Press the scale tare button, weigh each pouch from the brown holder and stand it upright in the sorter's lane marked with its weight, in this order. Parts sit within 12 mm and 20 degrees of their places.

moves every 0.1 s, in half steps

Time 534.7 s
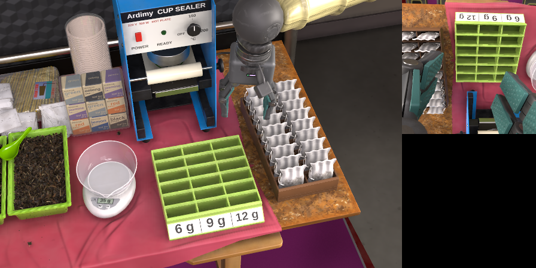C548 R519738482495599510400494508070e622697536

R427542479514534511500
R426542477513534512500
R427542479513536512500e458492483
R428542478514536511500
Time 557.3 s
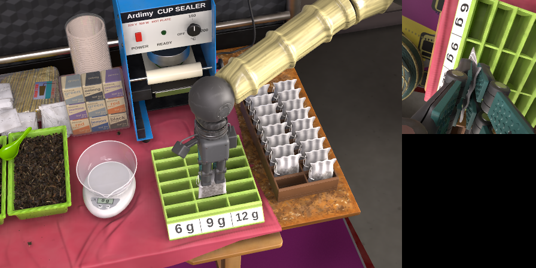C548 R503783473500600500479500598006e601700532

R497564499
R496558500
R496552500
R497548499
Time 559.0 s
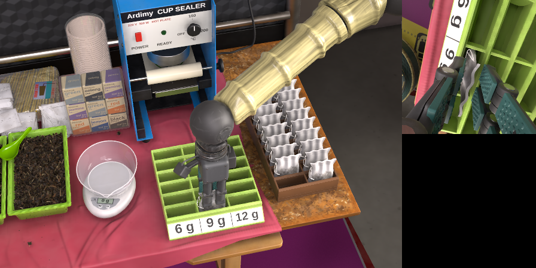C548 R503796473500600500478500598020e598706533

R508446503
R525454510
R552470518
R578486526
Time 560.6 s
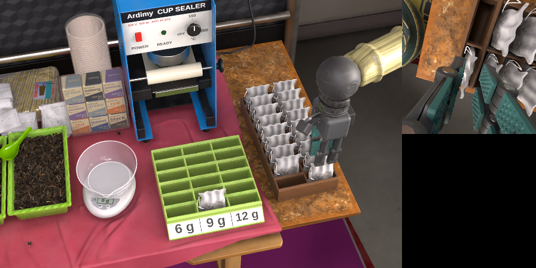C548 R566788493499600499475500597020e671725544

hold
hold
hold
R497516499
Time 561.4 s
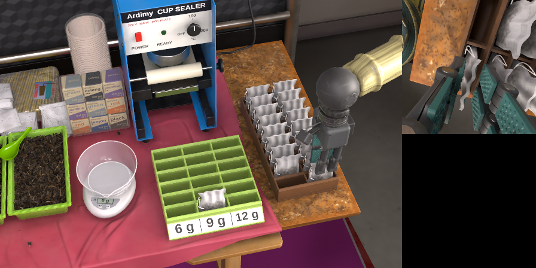C548 R567797493500600499475501597020e671728544

R497524499
R497512499
R496506500
R496504500
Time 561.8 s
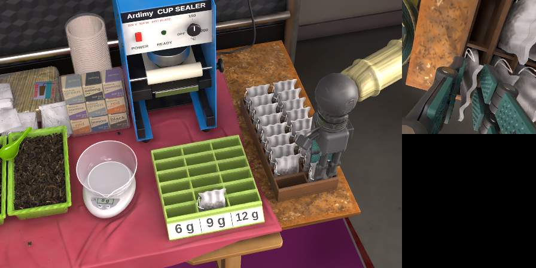C548 R567800493500600499475501597020e671728545

R497504499500500500486
hold
hold
hold
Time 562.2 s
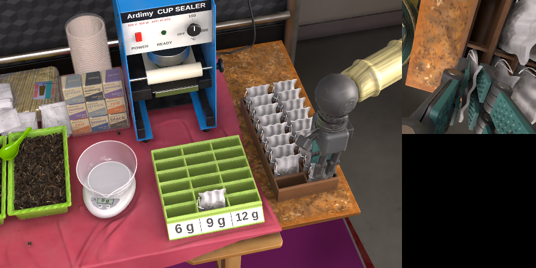C548 R567800493500600499475501597010e671728545

R497490499
R497468499
R497440499502500499497
R497416499502500499497
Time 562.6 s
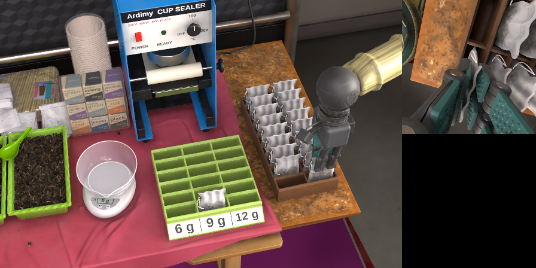C548 R567793493500600500475500597009e671726544

R497412499e537504493
R495424498
R478444500499502498500
R451458500499504498500
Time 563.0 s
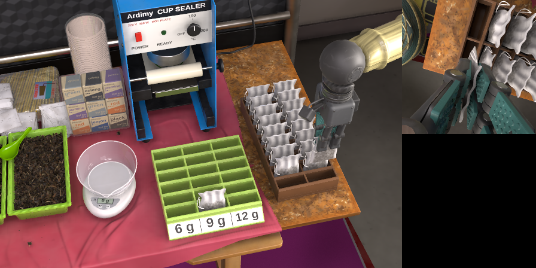C548 R566776493500600500476500597008e670721543

R421474500499506498500
R400488501500508500500
R387496503500508500500
R383500503500508500500
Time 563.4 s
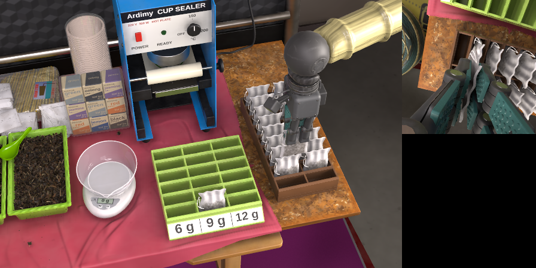C548 R546772494501600500481501598008e651709543

R382502502501508502500e425476493
R385504502501510502500e428484491
R383504503501510502500e429484489
R385502502501508502500
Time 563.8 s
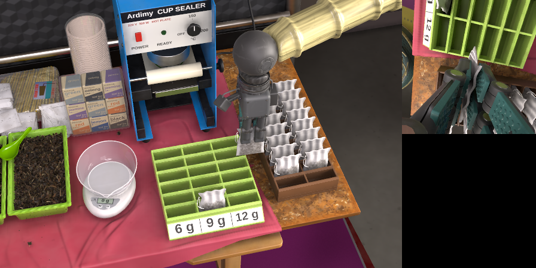C548 R522772495501600500488500599008e628702539

R384504501501508502500
R385504502501508502500
R384504505501508502500
R383504503499510503500
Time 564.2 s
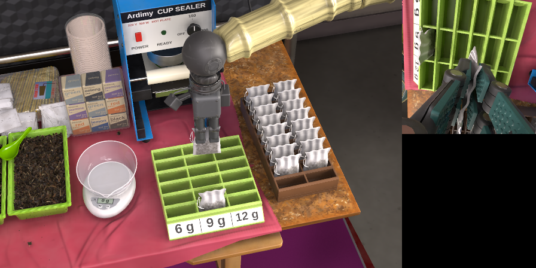C548 R498772495501600500493500600008e606698533

R383504503501510502500
R386504504501508502500
R383502503501508502500e432510472
R383504503501510502500
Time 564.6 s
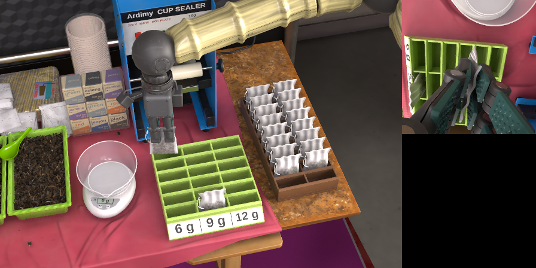C548 R473771496501600499500501600008e585699524

R383508503501510502500
R386512504501508502500
R397522505501506502500
R417536504501506502500
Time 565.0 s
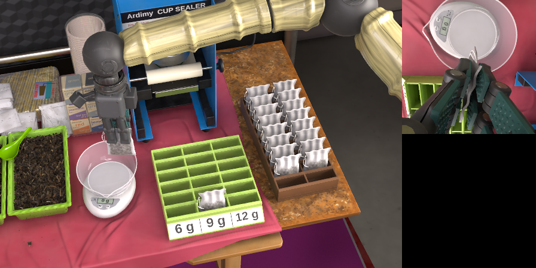C548 R450773496501600499506501600008e565705513

R444542504
R472540503
R493528504501502502500
R502514504
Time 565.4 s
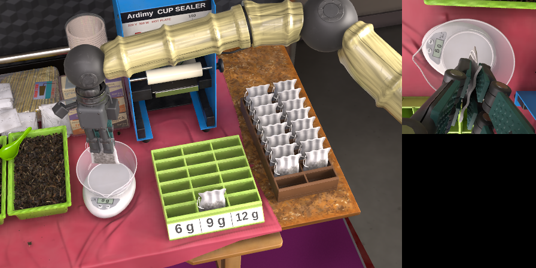C548 R442781496501600499508501600008e559709510

hold
R504498504501500502500
hold
R504510503
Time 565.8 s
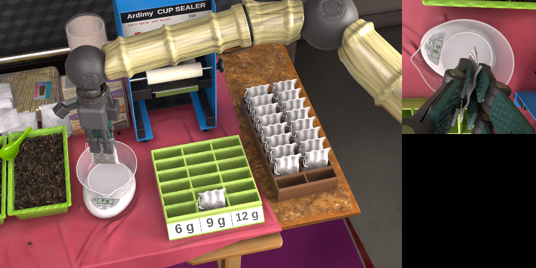C548 R443781497500600500508500600008e561708512

R499528503
R496542500
R492550497
R491546496
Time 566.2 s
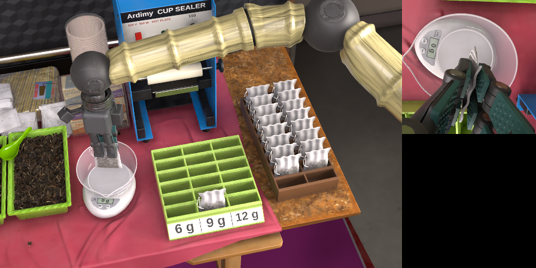C548 R444787497499600500508501600008e559712512

R491538496
R491526496
R492514497
R496506500500500500518
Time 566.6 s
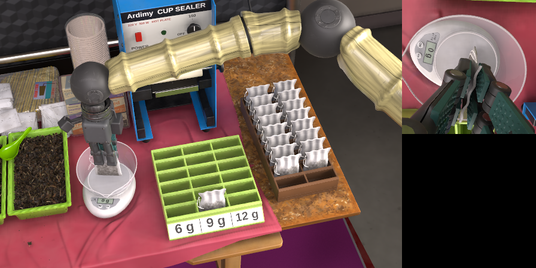C548 R443792497500600500508500600008e557714511

hold
hold
hold
hold
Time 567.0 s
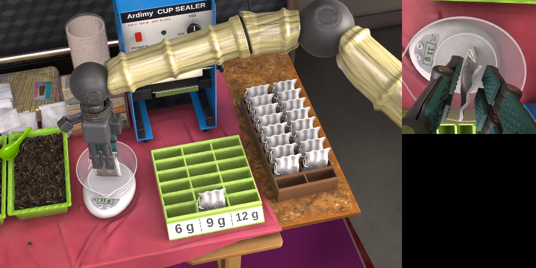C548 R442792497500600500508500600026e558714512

hold
hold
hold
hold
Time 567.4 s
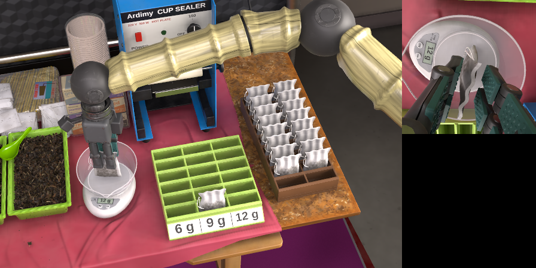C548 R443792497500600500508500600026e559714512

hold
hold
hold
hold
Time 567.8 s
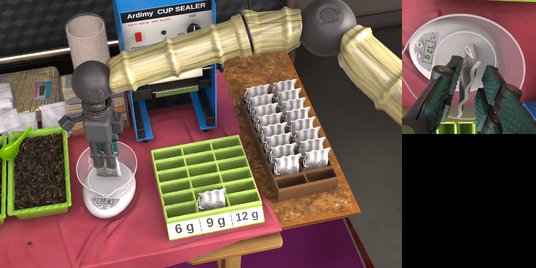C548 R443792497499600500508500600026e559714512

hold
hold
R492508497
hold
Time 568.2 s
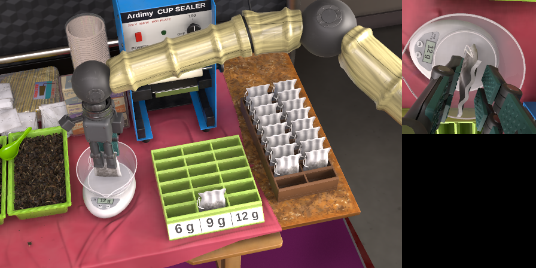C548 R443792497499600500508500600026e557715511

hold
hold
hold
R500502500500500500480
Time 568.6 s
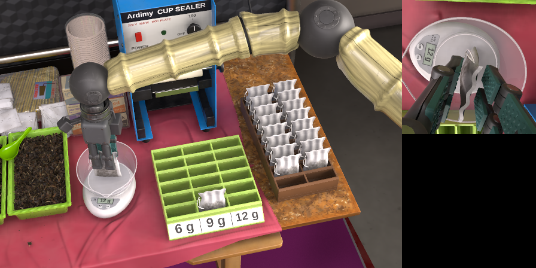C548 R442793497500600500508500600026e557715511

hold
hold
R498504501
R498500501
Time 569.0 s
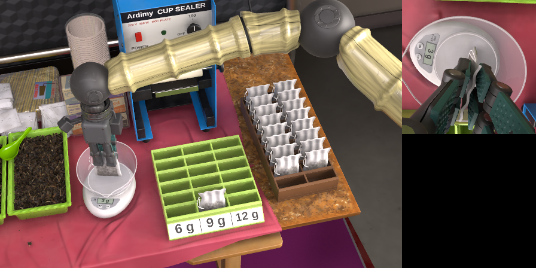C548 R443792497500600500508500600009e558714511

R497482499
R499460498
R507442496500498500497
R521434494
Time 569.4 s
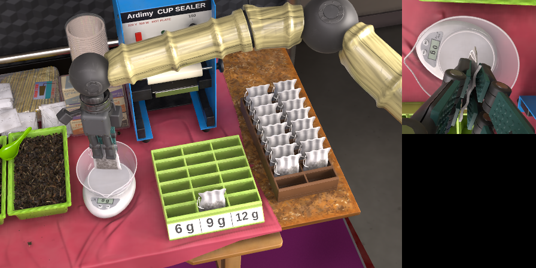C548 R443784497499600500508500600008e559711511

R546444488501494497500
R570460483501492497500
R588480478500490500500
R600496476498490501500
